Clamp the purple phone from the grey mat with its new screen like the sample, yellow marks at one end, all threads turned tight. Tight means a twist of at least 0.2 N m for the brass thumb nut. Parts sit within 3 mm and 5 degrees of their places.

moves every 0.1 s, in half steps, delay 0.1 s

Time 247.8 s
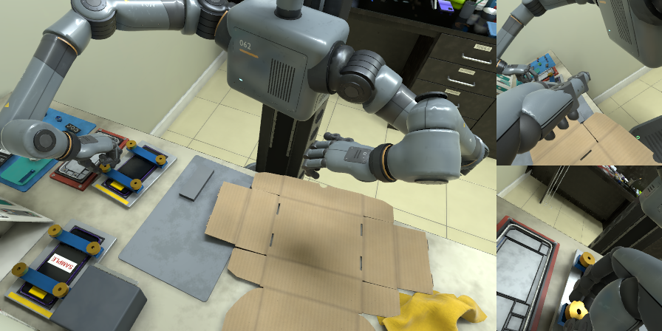C549 R412659388500600500565500576017t516529623i525563624m506563624r486543556e411589447 L550626362502597522587509452000t567405579i527419605m506415611r484421606e629628381

R500502503500552500500
R501502502500532500500
Rt504524492i499491497
R500500497t503523492i499493498
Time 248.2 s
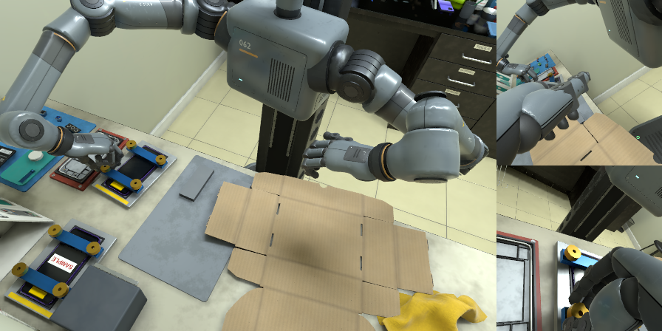C549 R411660389500600500585500553016t518530623i525560623m506563624r486543556e409590452 L550626362502597522587509452000t567405579i527419605m506415611r484421606e629628381

Rt503522492
R500500497500504500500t503521493m500488495
R502500499500524500500
R502500499498546501500t502520493i499493497e490494534
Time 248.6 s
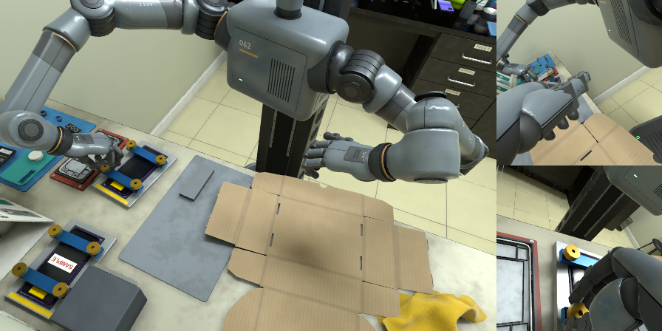C549 R411659389500600501588500547016t518530623i525561624m506563624r486543556e408590454 L550626362502597522587509452000t567405579i527419605m506415611r484421606e629628381

R502500499498554501500
R502500499500552500500
R500500497500534500500t504522493
Rt505524492m500486494
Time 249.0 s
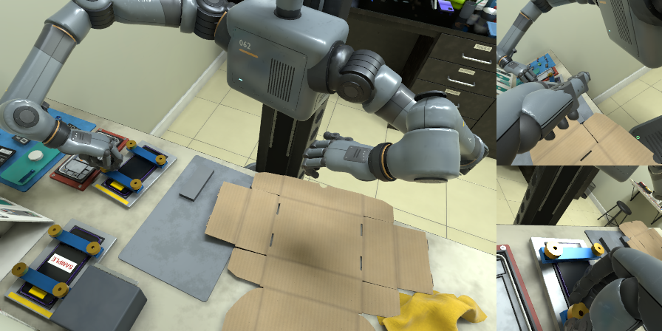C549 R412660389500600501599500515016t515530623i525560623m506564624r486543556e407589462 L550626362502597522587509452000t567405579i527419605m506415611r484421606e629628381

Rt506525491i499493497m500485493
hold
R499500496500504500500t505524491
R500500497500524500500t505525491
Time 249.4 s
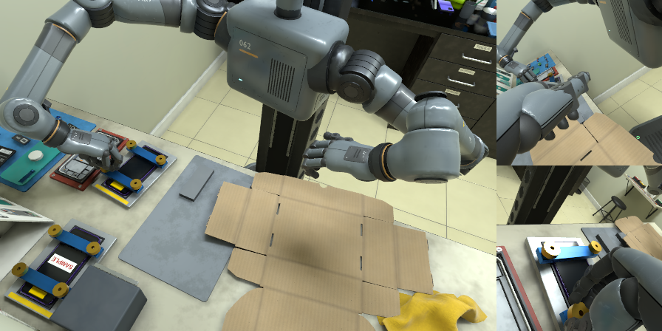C549 R412660389500600501599500514016t516530623i525560623m506564624r486543556e406589462 L550626362502597522587509452000t567405579i527419605m506415611r484421606e629628381

R500500497498544501500t506526490i499492497m500484493
R500500497498554501500t506527489i499491497
R499500496500552500500
R499498496500534500500m500483493
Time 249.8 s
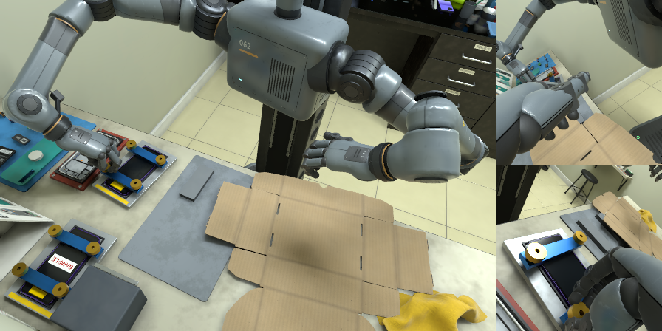C549 R412660389500600500598500482015t516530623i525560623m506565624r486543556e406589469 L550626362502597522587509452000t567405579i527419605m506415611r484421606e629628381

hold
hold
Rt506526490i499493497
R498500494498504501500t506525491i499494498m500483493
R498500494500518500500
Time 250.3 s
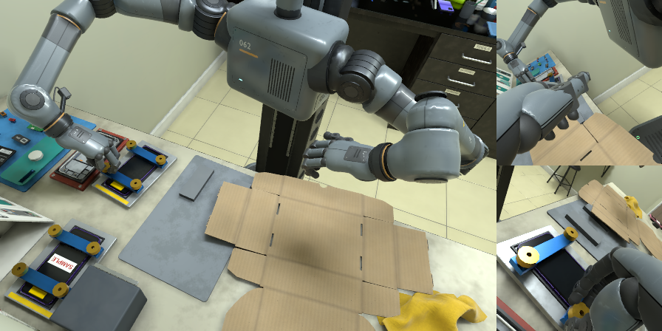C549 R412660389500600501596500473015t516530623i525560623m506565624r486543556e405588473 L550626362502597522587509452000t567405579i527419605m506415611r484421606e629628381

R499500496500534500500t507524491
R499500496498542501500t507523491e502484530
R498500494498540501500m500484493
R498500494500526500500t507523492i500495499
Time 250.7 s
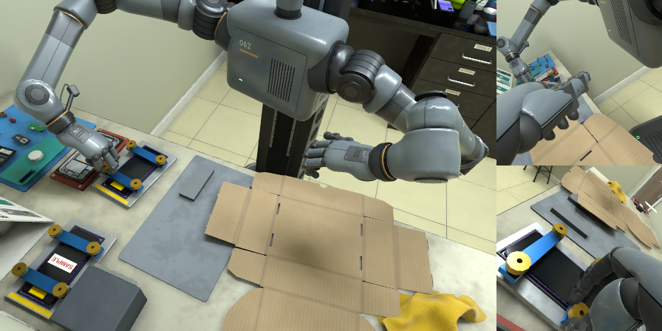C549 R412660389500600500589500454016t516530623i525559623m506565625r486543556e406586477 L550626362502597522587509452000t567405579i527419605m506415611r484421606e629628381

hold
hold
hold
R496500495500526503500
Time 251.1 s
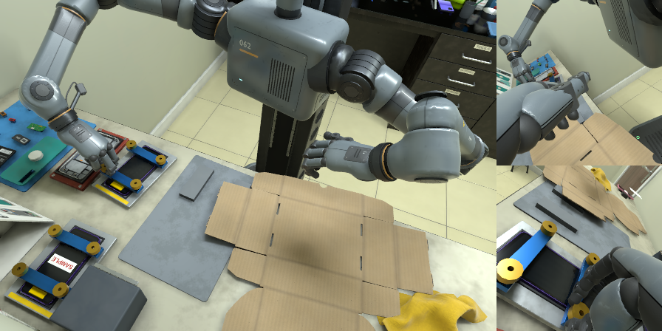C549 R413660389501600500584499445016t515529623i525559623m506565625r486543556e406586480 L550626362502597522587509452000t567405579i527419605m506415611r484421606e629628381

R498500494500546503500t508522492i500497498
R499498496498534501500i500495498m500485494
Rt506521493
Rt501523491i500494498m500482492
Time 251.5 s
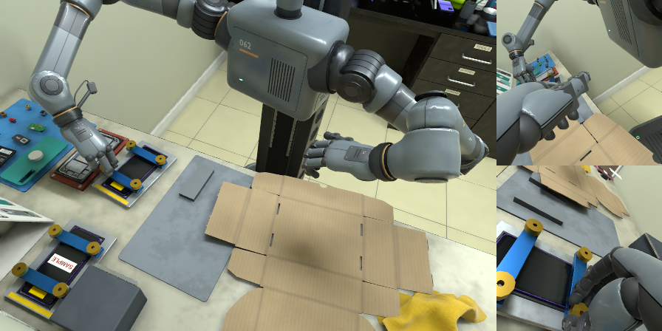C549 R413660389500600500570500429013t521532622i525559623m506565624r486543556e407584484 L550626362502597522587509452000t567405579i527419605m506415611r484421606e629628381

R495498496t501525490i499493498m500481491
Rt500527489i499492497m500479490
Rt500524491i499493498m500481492
Rt500511497i500497499m500491497
Rt501500500i500501500m500499500
Rt500499500i500501500m500501500
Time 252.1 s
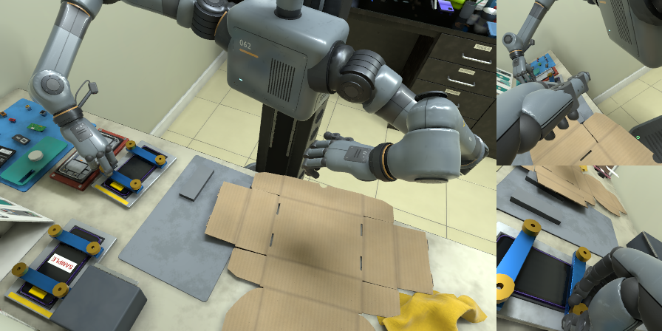C549 R413659389501600500570499428014t521531623i525558623m506565625r486543556e407584485 L550626362502597522587509452000t567405579i527419605m506415611r484421606e629628381

Rt500499500i500502500m500502500
Rt500499499i500502499m500502499
Rt500497500i500504500m500503500
Rt498492500i501510501m500505500r500498504
Rt496491501i501512501r500497506
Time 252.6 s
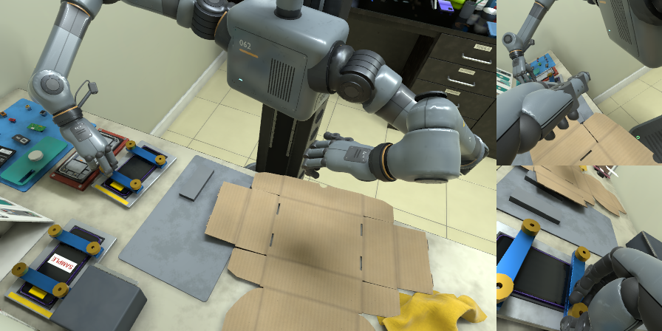C549 R413659389500600500569499428019t521529622i525562623m506568624r486543556e407584485 L550626362502597522587509452000t567405579i527419605m506415611r484421606e629628381

Rt497494501i501510501r500498507
Rt498498501i500503501r500499506
R501492502t499500500r500500504
R501478502r500500503
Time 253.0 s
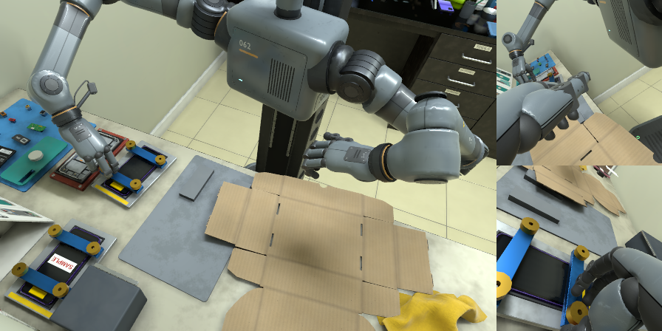C549 R412659388500600500570500428035t518521624i526574624m506572625r487540564e407584485 L550626362502597522587509452000t567405579i527419605m506415611r484421606e629628381

R500454503
R501430504t500499500i500501500m500501500
R506418515t500493500i501506500m500506500
R513414528t500488500i501512500m500512500
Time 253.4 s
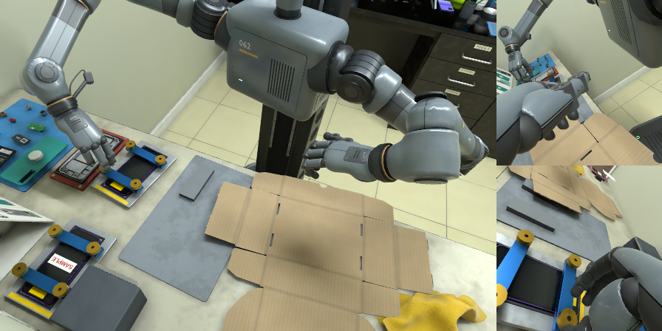C549 R413647389500600499570499428035t517521623i526573625m506573625r487540566e408580489 L550626362502597522587509452000t567405579i527419605m506415611r484421606e629628381

R516418538t500484500i501516500m500516500
R516424543t500482500i502517500m500517500
R514444537t500482500i502517500m500518500
R511464525t500482498i502516498m500518499
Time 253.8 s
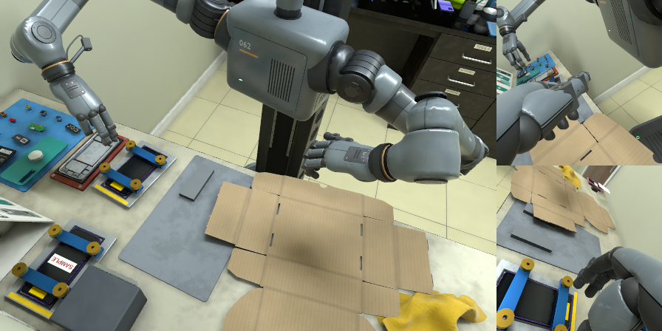C549 R416632397500600499569499428067t517505624i527589625m506589625r487540566e411578497 L550626362502597522587509452000t567405579i527419605m506415611r484421606e629628381

R505482511
Ri501506498
R500500500m500502500
Ri500501500
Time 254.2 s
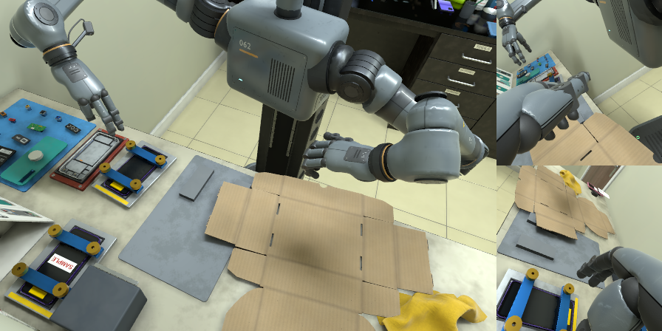C549 R417627400500600499569499428096t517488622i529605623m506606624r487540566e413577501 L550626362502597522587509452000t567405579i527419605m506415611r484421606e629628381

hold
hold
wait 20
R504498499500486500500t500512502i499490501m500495500
R509498499500468500500t500517502i499485501m500489500
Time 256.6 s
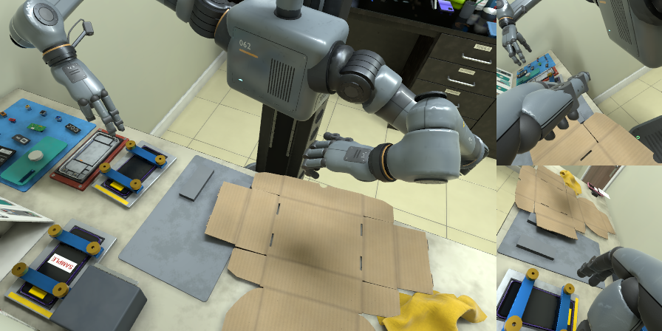C549 R417627400500600499570499428096t517487622i529606623m506607624r487540566e413577500 L550626362502597522587509452000t567405579i527419605m506415611r484421606e629628381

R513500498501444502500t500517501i499485501m500488500
R518500497501422502500t500512500i499488500m500488500e485492432
R521498495500410500500t500512500i499487500m500488500e487492418
R524496495500406500500t500510500i499488500m500488500e491494413
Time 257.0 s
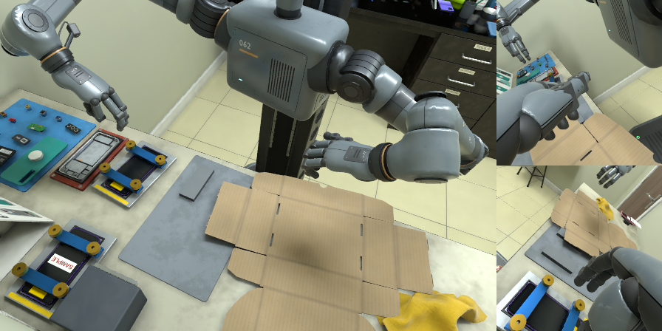C549 R420627400499600500595500470066t517507624i527587625m506592624r487540566e409576486 L550626362503597522587509452000t567405579i527419605m506415611r484421606e629628381

R526498496500404500500t500508500i499490500m500488500
R524498495500406500500i500495500m500488500
R524498495500406500500t500503500i500497500m500495500
R524498495500404500500m500496500
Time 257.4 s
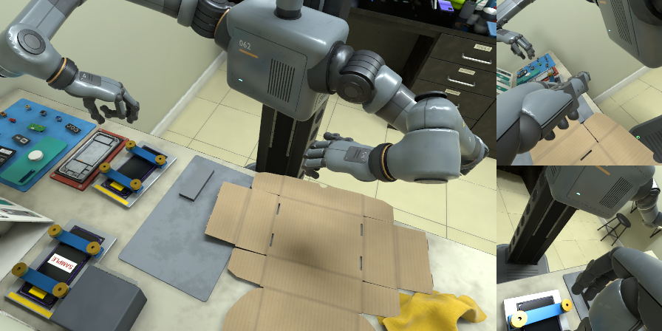C549 R425626399500600499595500532045t517516624i526576625m506579624r487540566e408576472 L550626362502597522587509452000t567405579i527419605m506415611r484421606e629628381

R524498495501404502500i500498500e516488434
R526498496500404500500t500511498i499493499m500493499r500500498e523472443
R526498496500406500500t500502500i500499500m500499500r500500501e536446454
R525500497500406500500i500502500r500500501e547428463
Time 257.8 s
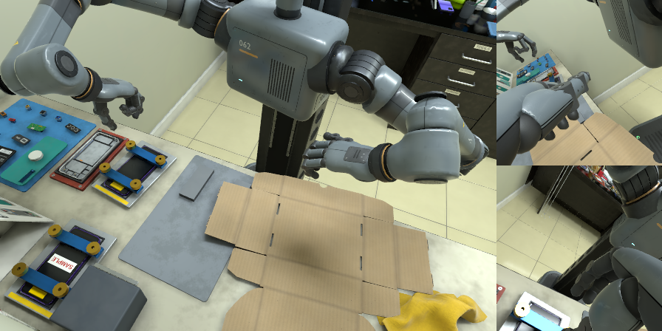C549 R430626397500600499549500587037t517519623i526573625m506574624r487540566e412573458 L550626362503597522587509452000t567405579i527419605m506415611r484421606e629628381

R525502497500406500500r500500501e553422474
R525504497500404500500e553430484
R525510497500404500500e538450494
R528516497499406498500e520474500
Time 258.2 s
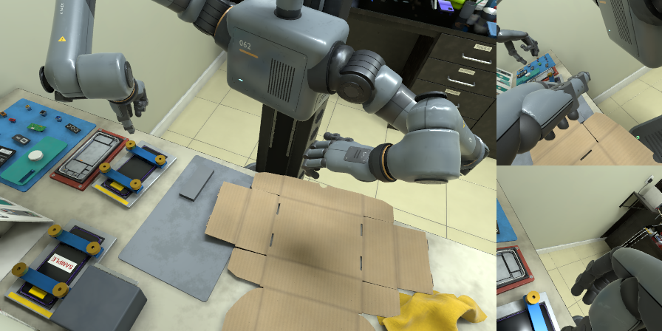C549 R436626397500600500479500598038t517520624i526574625m506574624r487540567e423558452 L550626362503597522587509452000t567405579i527419605m506415611r484421606e629628381

R529530496499410498500e507488502
R526544496500420500500e503498498
R522558496500450500500e499508486
R518570497499482498500e500518473
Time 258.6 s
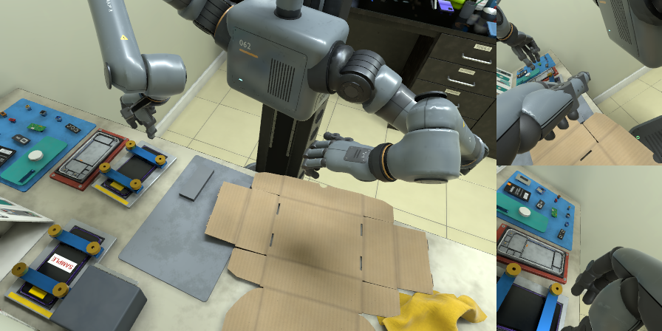C549 R442633396500600500422500563038t517520624i526575625m506574624r487540567e425554452 L550626362502597522587509452000t567405579i527419605m506415611r484421606e629628381

R513574498499496498500
R512570499500500500500
R510556500
R507540500t500501500i500498500m500498500
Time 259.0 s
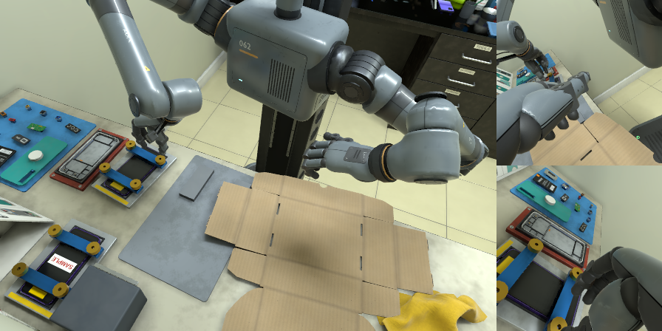C549 R445649395500600500417500555038t517520624i526575625m506574624r487540567e425559445 L550626362502597522587509452000t567405579i527419605m506415611r484421606e629628381

R504520499t500505500
R501508502t500501500
R500510500
R500518500t500501500i500498500m500498500
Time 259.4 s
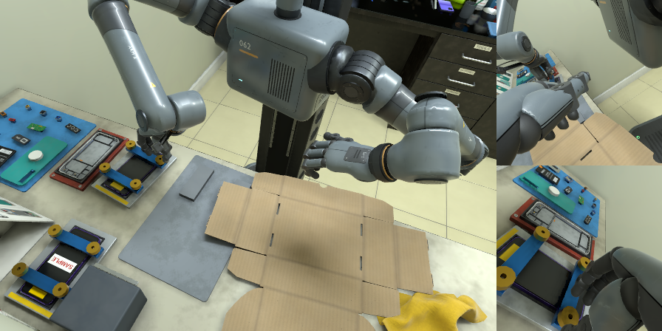C549 R446654395500600500417500556034t517522624i526573625m506573624r487540567e425562441 L550626362502597522587509452000t567405579i527419605m506415611r484421606e629628381

R500520500t500505499
R500520500t500502500
R500514500t500506499i500497499m500497499r500500499
Rt500498500i500499500m500499500r500499500
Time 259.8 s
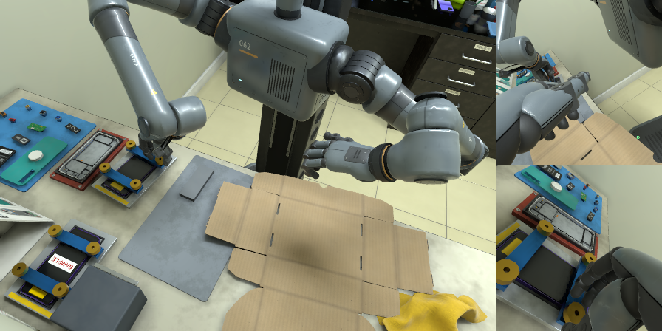C549 R446659395500600500417500556030t517524623i526571624m506571624r487540567e425564439 L550626362502597522587509452000t567405579i527419605m506415611r484421606e629628381

Rm500500501r500500501
Ri500501501m500501501r500500501
hold
hold
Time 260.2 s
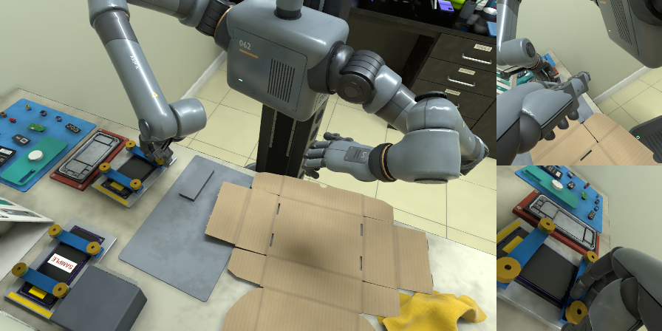C549 R446659395500600500417500556031t517523623i526570625m506570625r487540567e425564439 L550626362502597522587509452000t567405579i527419605m506415611r484421606e629628381

Rt500502501i500497500m500497500
R500498503t500504501i499494500m500494500
Rt500505500i499494500
R500500500t500506500i499494500m500494500
Rt500505500
Rt500506499i500496499m500496499r500500499
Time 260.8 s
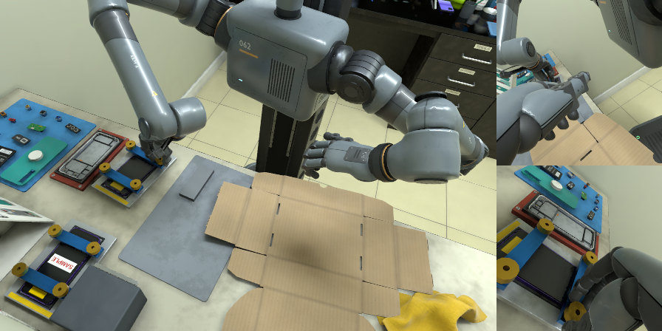C549 R446659395500600500417500556021t517527624i525565625m506565625r487540567e425564439 L550626362502597522587509452000t567405579i527419605m506415611r484421606e629628381

Rt502519493i499490496m500491495r500500497
Rt503528489i499485494m500486493
R500500500500504500500t503524491i499487495m500488494r500500497
R500500500500524500500t503526490i499486495m500486494r500500497
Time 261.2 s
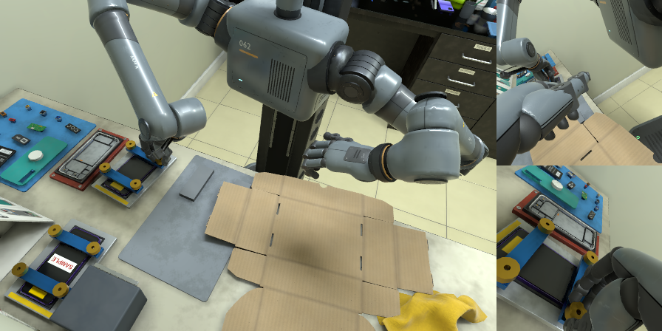C549 R446659395500600500418500557017t516530623i525563624m506563624r487540564e425564439 L550626362502597522587509452000t567405579i527419605m506415611r484421606e629628381

R498500501500544500500t504527490i499485495m500485494r500500497
R500502503500552500500r500500497
R500500503500552500500t507526491i499487496m500486494r500500497e498512494
R501500502502534499500t509524492i499488497m500487495
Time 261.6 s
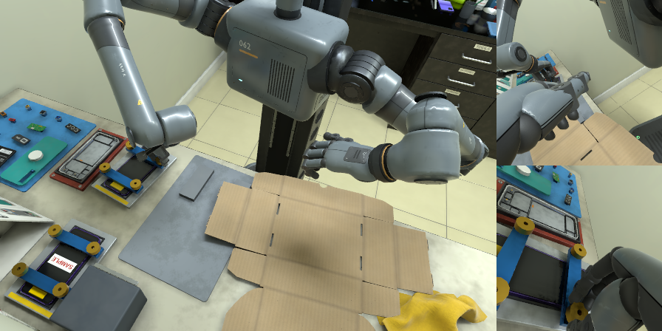C549 R446659395500600500439500579017t512529623i525562624m506563625r487540561e424567438 L550626362502597522587509452000t567405579i527419605m506415611r484421606e629628381

Rt511522493i499490497m500488495r500501497
Rt511519494i499492497m500490496
Rt510517496i499493498m500491497
R504502502500506500500t505513497i499495499m500492497r500501499
